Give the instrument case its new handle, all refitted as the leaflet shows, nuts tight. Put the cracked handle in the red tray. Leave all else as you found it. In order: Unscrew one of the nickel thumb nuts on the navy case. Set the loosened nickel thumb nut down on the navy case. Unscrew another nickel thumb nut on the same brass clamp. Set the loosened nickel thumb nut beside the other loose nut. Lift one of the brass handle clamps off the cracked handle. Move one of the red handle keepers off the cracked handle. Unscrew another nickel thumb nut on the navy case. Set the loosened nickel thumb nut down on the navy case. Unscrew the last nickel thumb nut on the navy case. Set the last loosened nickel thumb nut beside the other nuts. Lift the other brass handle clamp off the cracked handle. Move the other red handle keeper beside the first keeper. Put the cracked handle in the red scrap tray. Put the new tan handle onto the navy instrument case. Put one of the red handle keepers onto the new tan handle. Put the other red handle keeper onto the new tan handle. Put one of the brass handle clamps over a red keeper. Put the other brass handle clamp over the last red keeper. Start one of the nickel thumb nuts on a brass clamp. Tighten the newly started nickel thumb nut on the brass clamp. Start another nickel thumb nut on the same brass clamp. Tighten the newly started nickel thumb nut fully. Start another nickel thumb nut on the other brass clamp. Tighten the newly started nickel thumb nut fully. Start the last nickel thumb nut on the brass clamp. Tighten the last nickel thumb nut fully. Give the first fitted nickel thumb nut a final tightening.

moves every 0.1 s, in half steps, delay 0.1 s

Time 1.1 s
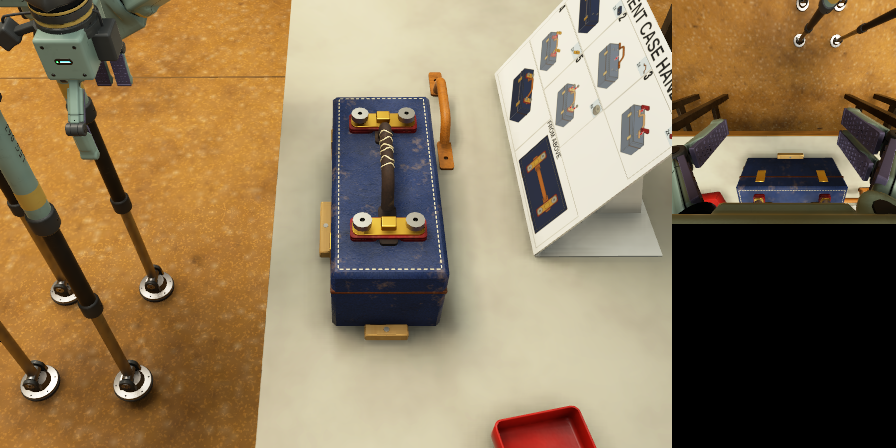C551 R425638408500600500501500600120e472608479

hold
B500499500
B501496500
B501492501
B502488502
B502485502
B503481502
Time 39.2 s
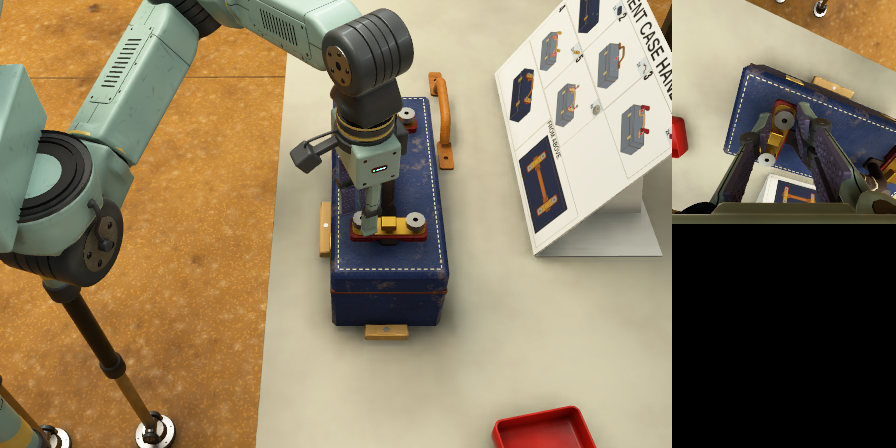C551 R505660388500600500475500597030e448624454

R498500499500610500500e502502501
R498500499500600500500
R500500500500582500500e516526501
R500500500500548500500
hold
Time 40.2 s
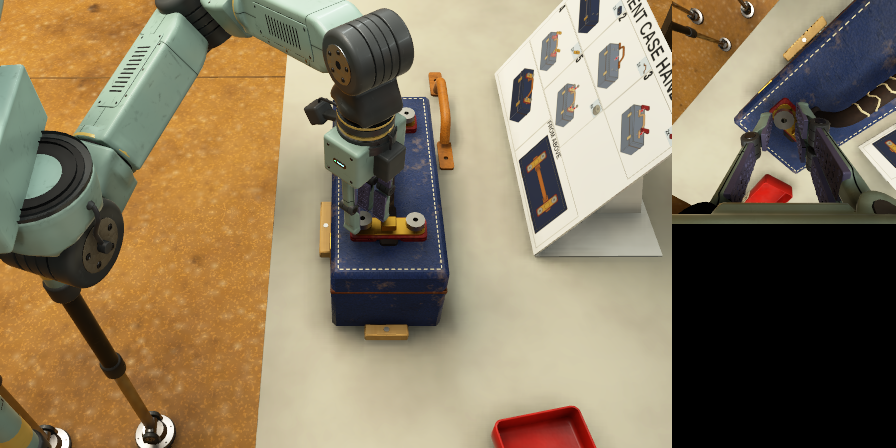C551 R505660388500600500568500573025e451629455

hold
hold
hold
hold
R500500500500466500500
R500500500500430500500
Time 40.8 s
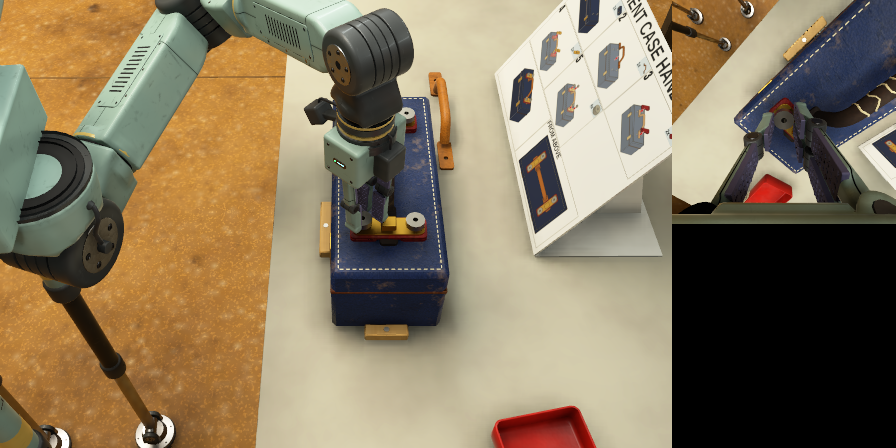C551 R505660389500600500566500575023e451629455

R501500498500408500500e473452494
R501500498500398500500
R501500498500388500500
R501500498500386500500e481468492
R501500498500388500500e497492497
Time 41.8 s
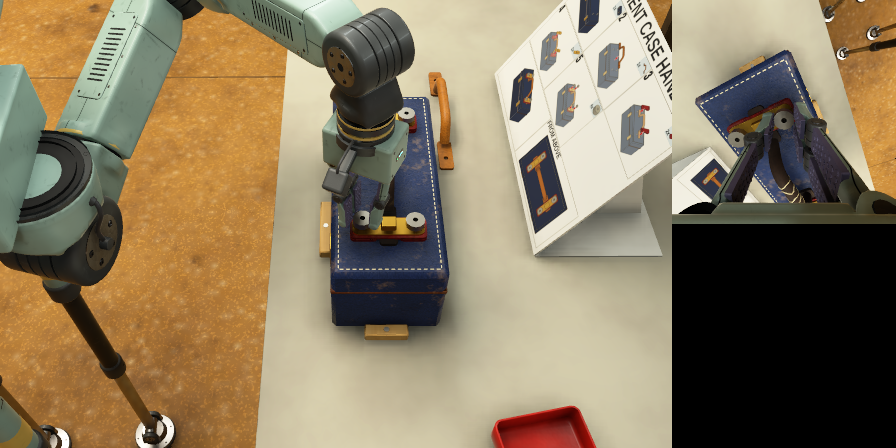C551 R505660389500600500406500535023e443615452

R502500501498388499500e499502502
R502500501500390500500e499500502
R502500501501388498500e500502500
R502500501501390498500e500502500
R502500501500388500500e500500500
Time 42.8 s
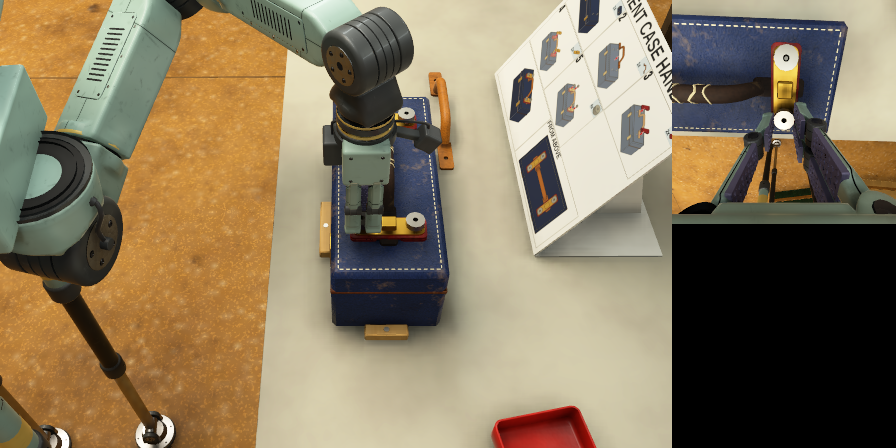C551 R505660389500600500513500401023e443615452

R500500500500388500500e505510504
R500500500500390500500e498498499
R500500500500388500500e499496498
R500498500502388501500e504502499
R500496500500388500500e499494498
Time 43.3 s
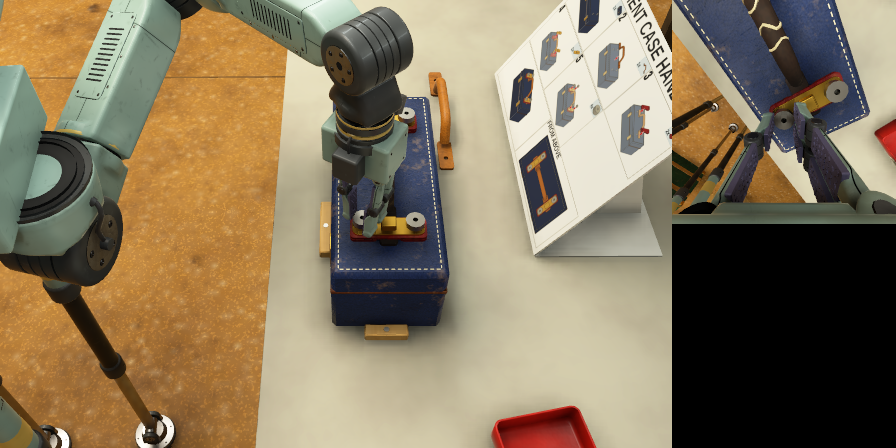C551 R505660389500600500591500459023e443615452

R500496500500390500500e486474492
R498496499500400500500e492482493
R500496500500416500500
R500500500500452500500e493488496
hold
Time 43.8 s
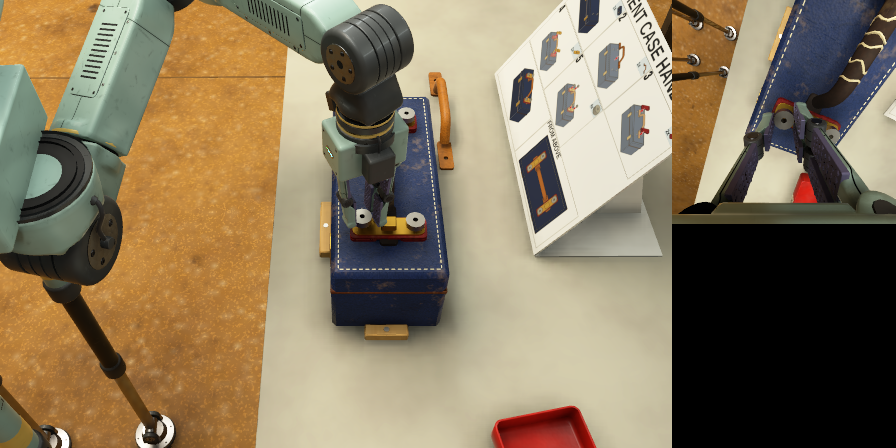C551 R505659389500600500590500544023e441611451

R500500500
hold
R500498500
R500494500
R500490500500502500500
R499482502500516500500
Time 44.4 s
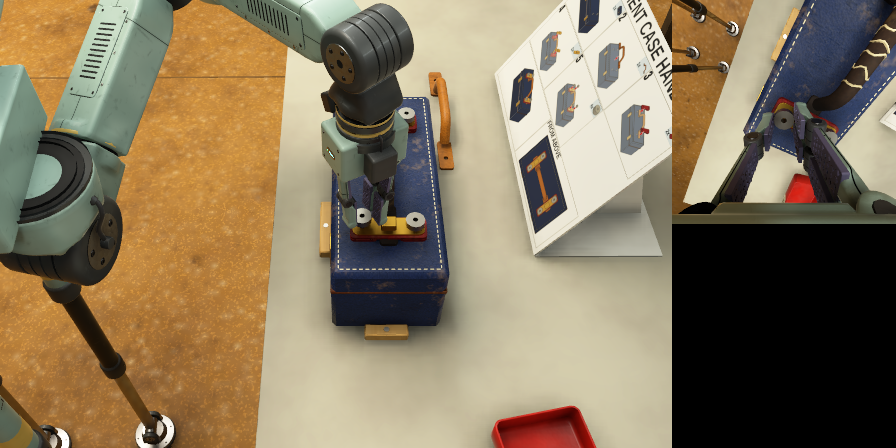C551 R505659388500600500588500547023e441611451

R499476504500536500500
R498486508500566500500
R497500511500590500500
R495506515500606500500e527566521
R495508515502610501500e512542514
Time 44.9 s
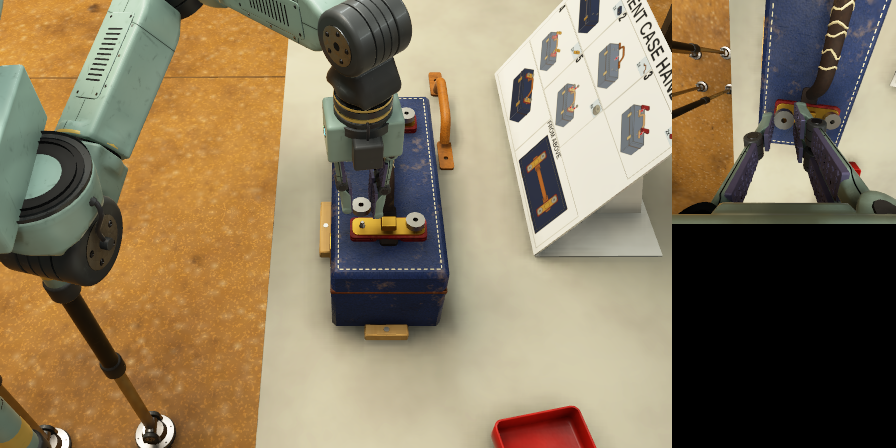C551 R504655390500600500600500502023e443617453

R494508513502614501500e495516509
R494508513500614500500e488506507
R493508515500610500500e485506508
R495508515500612500500e481500507
R496506513500612500500e482498505
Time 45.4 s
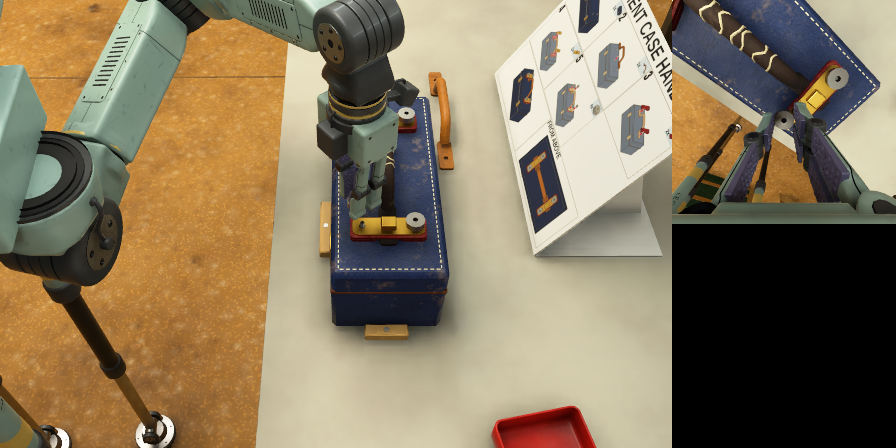C551 R503657394500600500554500416023e443623456

R493506515500614500500e486504506
R493508515500610500500e488506507
R495508515500612500500e484500506
R496506513502606501500e482494503
R497504511500596500500e489500503
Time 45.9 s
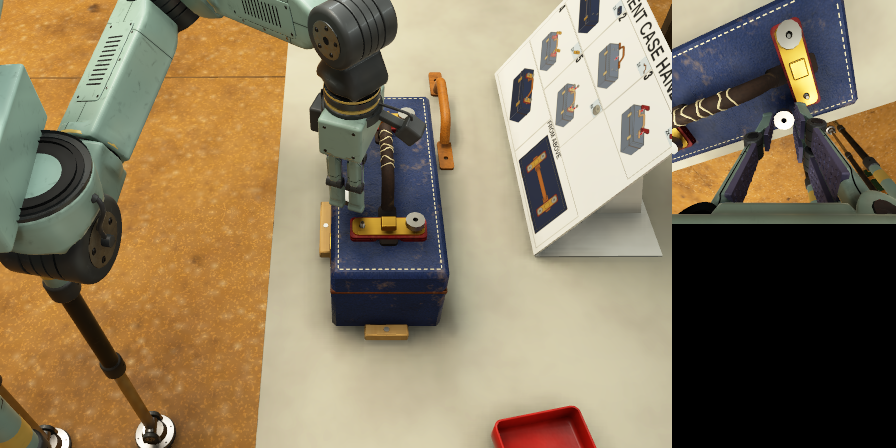C551 R501659398500600500455500411023e438624458

R497504510500574500500e494510505
R498504508500548500500e495504503
R499502504500522500500e494496500
hold
hold
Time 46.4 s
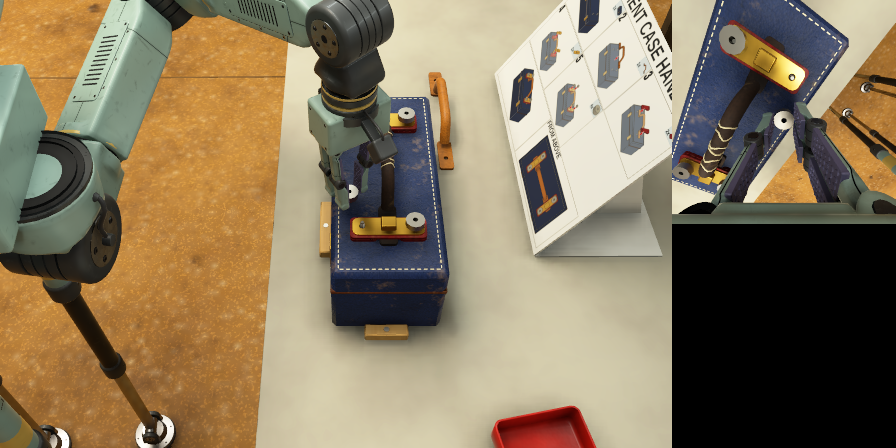C551 R501660400500600500413500450023e436624458

R501498498500500500500
R501500498
R500512500
R498522499
R498518499
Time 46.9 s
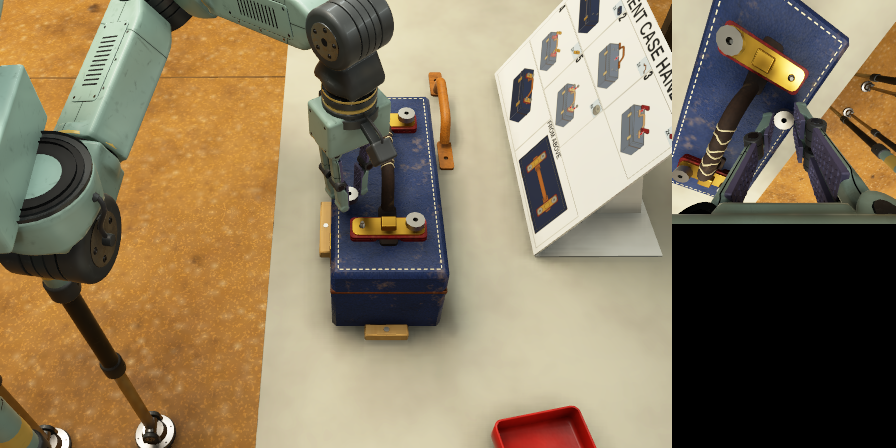C551 R501662400500600500413500450023e436624458

R500510500
R500504500
hold
hold
R500500500500500500510
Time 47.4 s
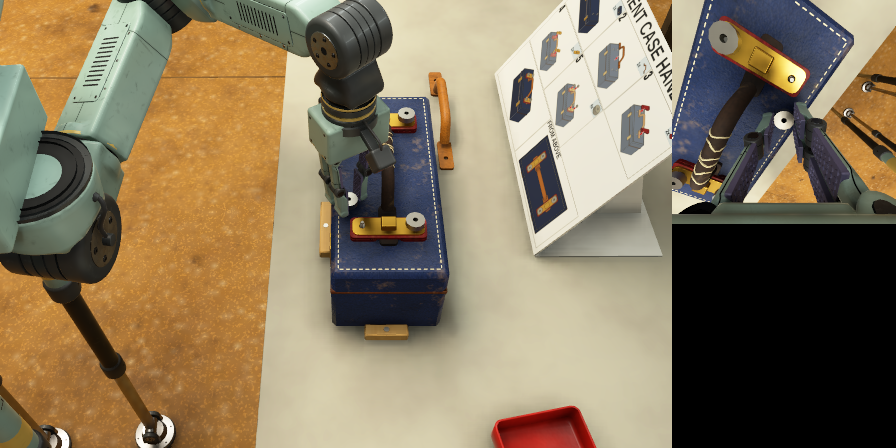C551 R500664400500600500413500450023e436626459

hold
hold
hold
hold
R500492500
R500482500
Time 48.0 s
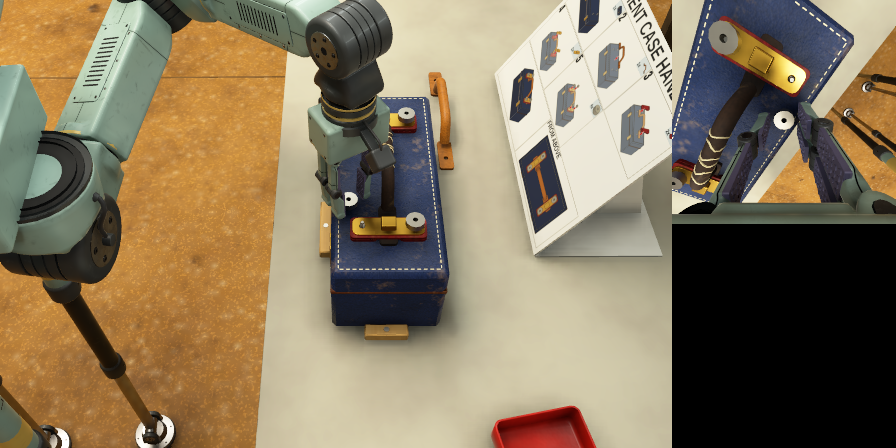C551 R501664400500600500413500450033e436626459

R502462499500496500500
R507446496500490500500
R520442489500476500500
R532448485500462500500
R545462476500446500500
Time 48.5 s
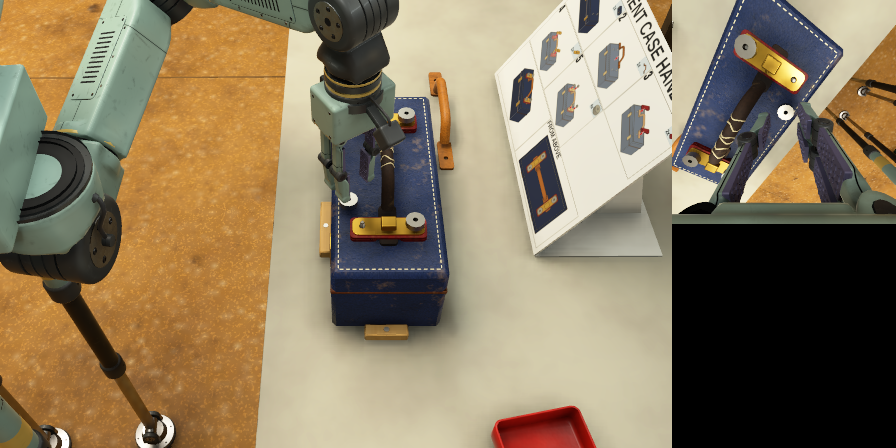C551 R502653399500600500418500443033e438619456

R555476471500434500500e543460463
R560492468500428500500e554480466
R560504468501428498500e559496472
R547522475501440498500e549510481
R537536480500454500500e536514490
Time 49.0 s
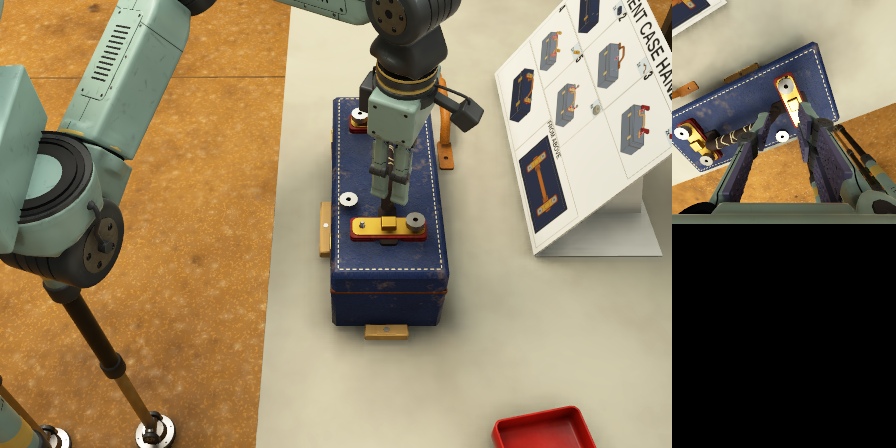C551 R517648392500600500464500407033e449611447

R522538488500472500500e518512497
R510530495501488498500
R500518500
hold
hold
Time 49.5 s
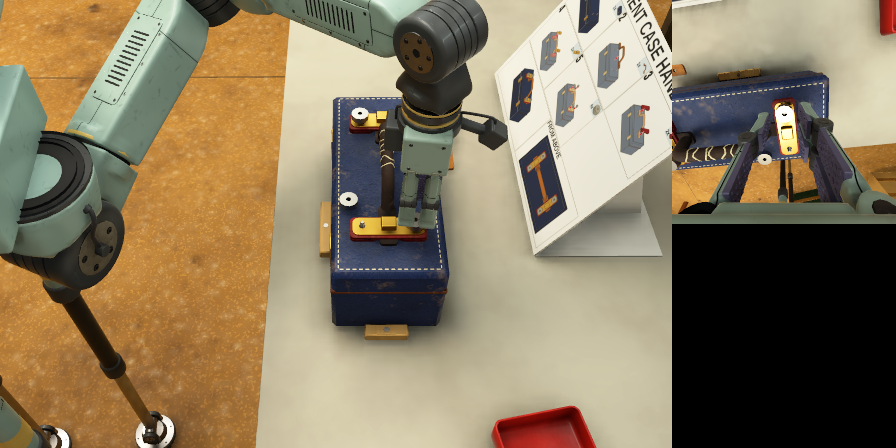C551 R522656389500600500487500401033e455613446

hold
R500508500
R500516500
R500522500
R500524500
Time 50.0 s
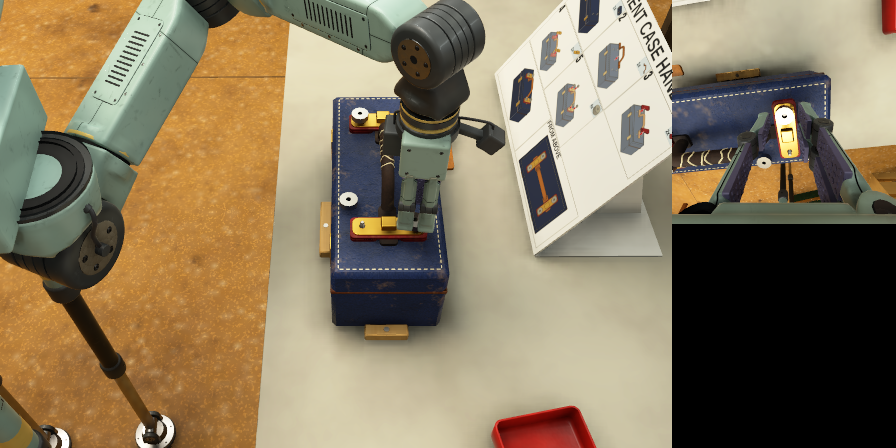C551 R522658389500600500486500401033e455614446

R500522500
R500514500
hold
hold
R500500500500500500477
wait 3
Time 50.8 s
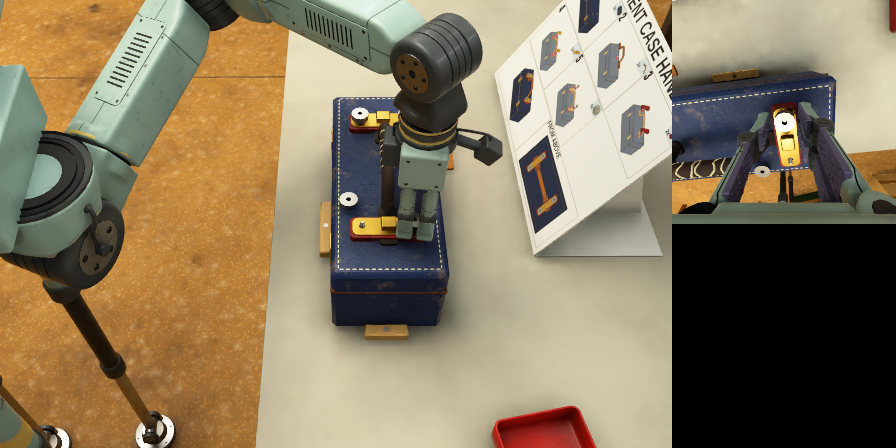C551 R522662389500600500486500401033e455616447

hold
hold
hold
hold
hold
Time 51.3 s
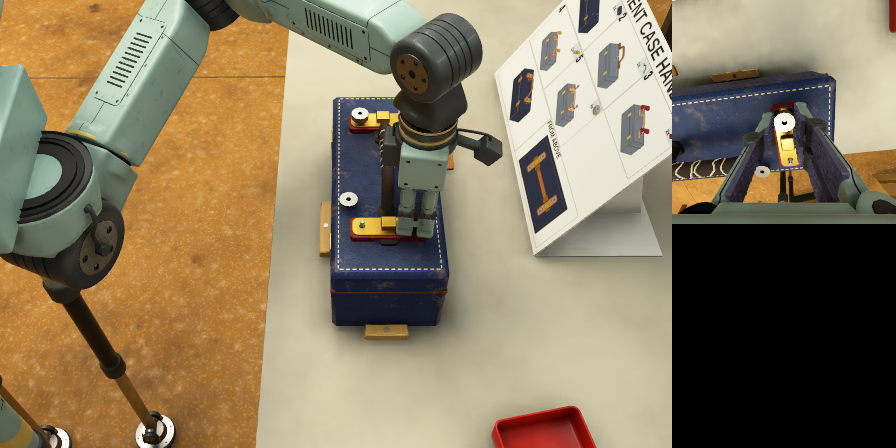C551 R522662389500600500486500401023e455616447

hold
R500500500500496500500
R500500500500470500500e504506501
R500500500500440500500e503508503
R500500500500414500500e503508503
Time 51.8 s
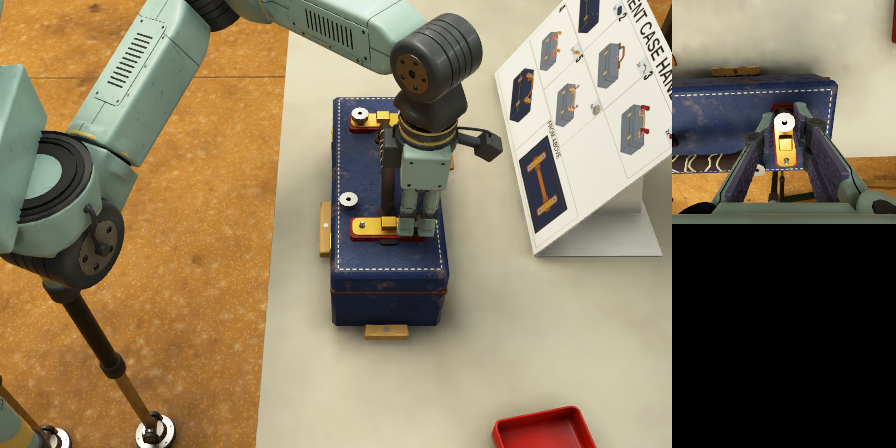C551 R522662389500600500501500400022e455616447

R500500500500402500500e500500500
R500500500500406500500e494492498
R500500500500428500510e502506501
R500500500500484500508
R500500500500544500500e514532508
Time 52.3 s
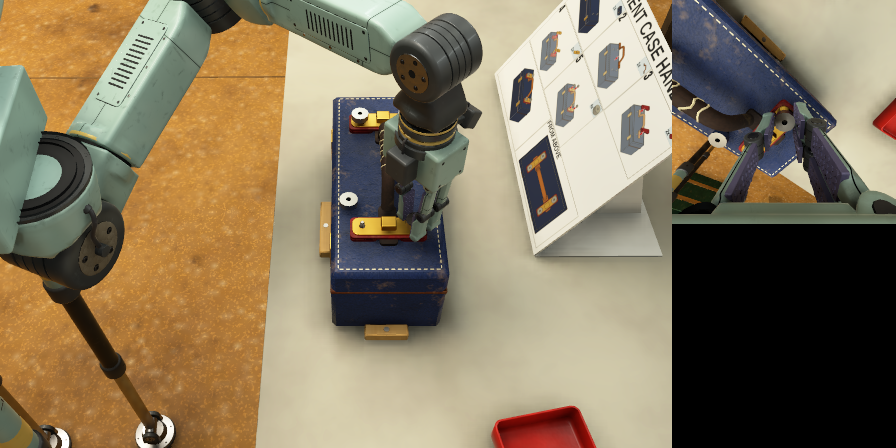C551 R522662389500600500567500426024e455617447

R500500500500584500500
R500500500500600500500
R502500501500594500500e510520503
R500500500500572500487e498496499
R500500500500514500500
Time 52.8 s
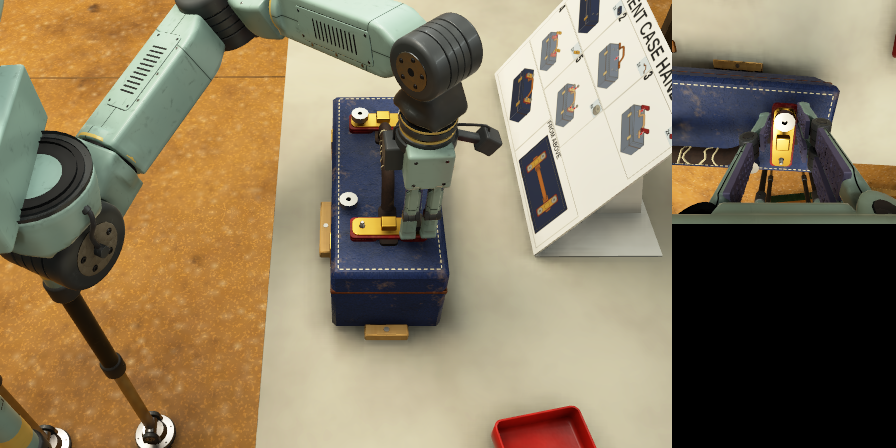C551 R522662389500600500499500400029e459625449

R500500500500456500500
R500500500500418500500
R500500500500400500500
R500500500500406500500e489478495
R500500500500428500510e502502501
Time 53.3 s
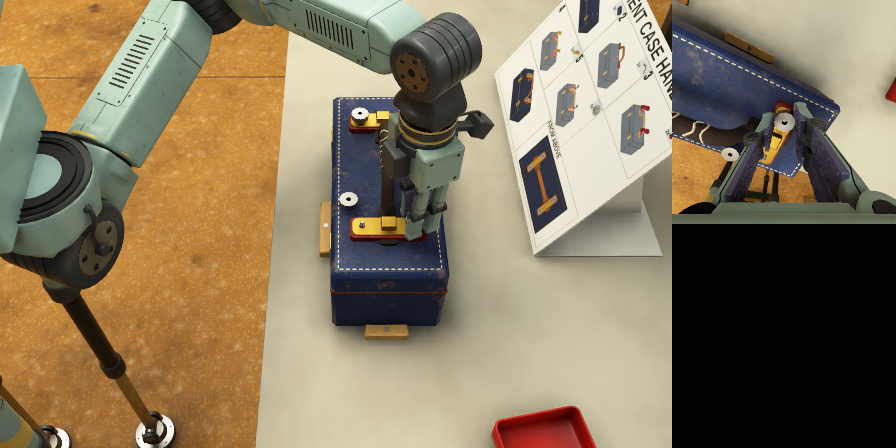C551 R522662389500600500551500414023e455617448

R500500500500484500507
R500500500500542500500
R500500500500582500500
R502500501500600500500
R500500500500594500500
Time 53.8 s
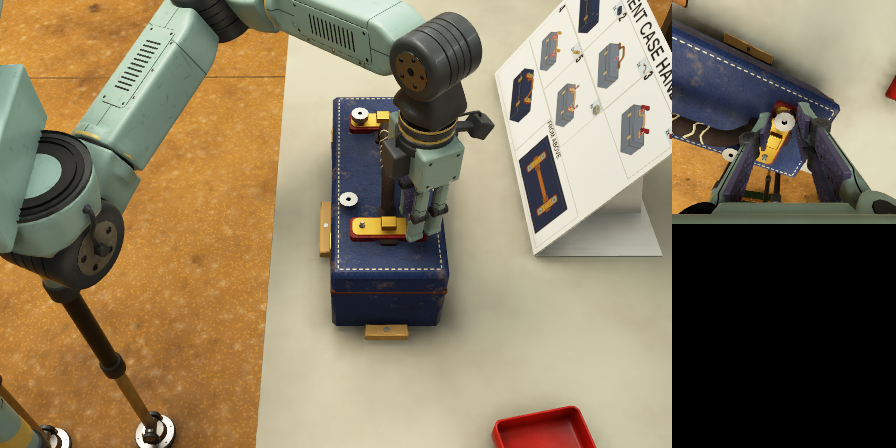C551 R522662389500600500532500405030e457621449

R501502498500572500488e502502499
R500500500500514500500
R499498502502456501500
R498498499500416500500
R498498499500400500500
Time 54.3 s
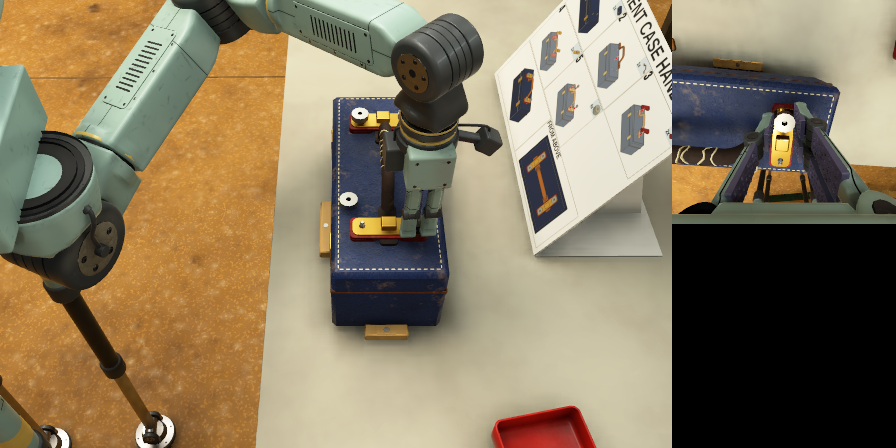C551 R522662389500600500516500401023e458622448

R498498499500408500494e489476495
R498498499500430500510e500500500
R500498500500486500507
R500498500500542500500
R500500500500582500500
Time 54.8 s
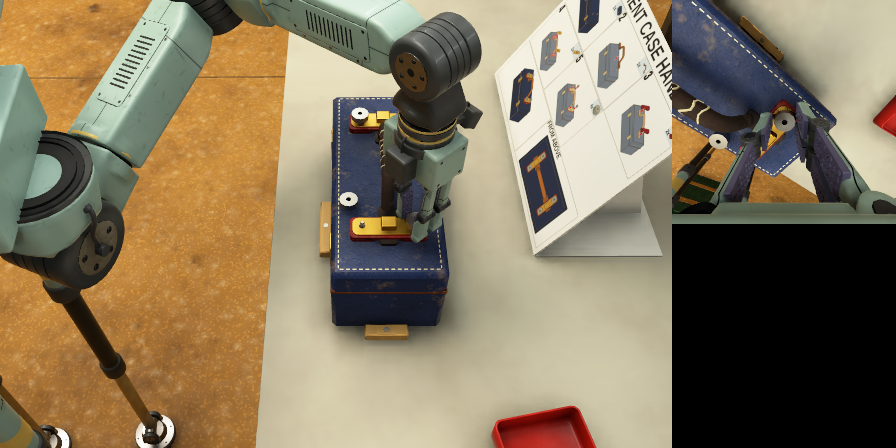C551 R522662389500600500560500420030e456618448

R500502500500598500500
R502502501500592500500
R502500499500570500488e502500499
R500500500500514500500
R498498501502458501500
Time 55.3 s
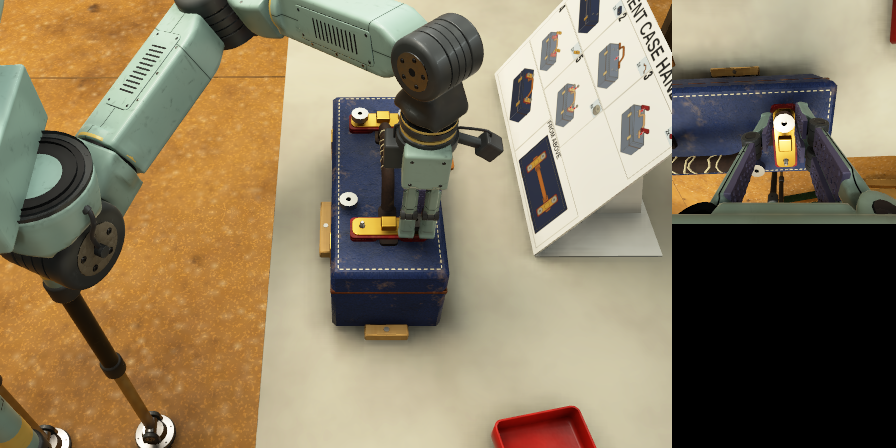C551 R522662389500600500493500400024e459624449

R498500499500418500500
R498500499500398500500
R498500499500406500494e493486496
R500500500500428500510
R501500498500486500507e508510500
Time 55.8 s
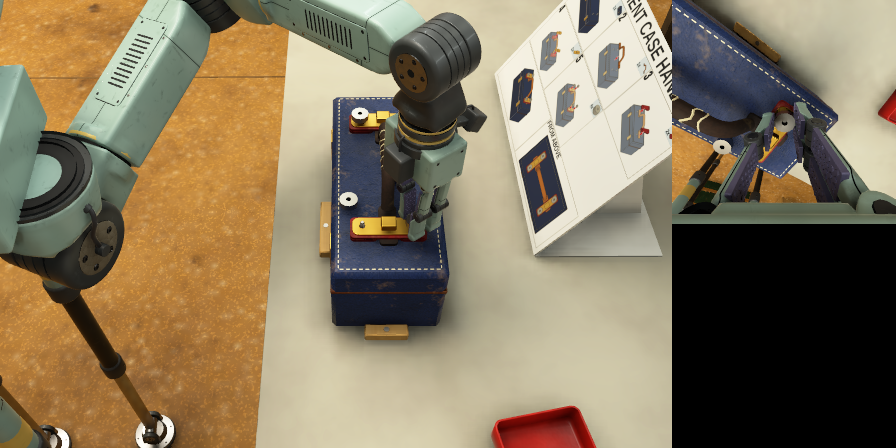C551 R522662389500600500562500422023e455617448

R501500498500542500500
R500500500500582500500
R499500502500598500500
R500500500500594500500
R500500500502572501488e510516501
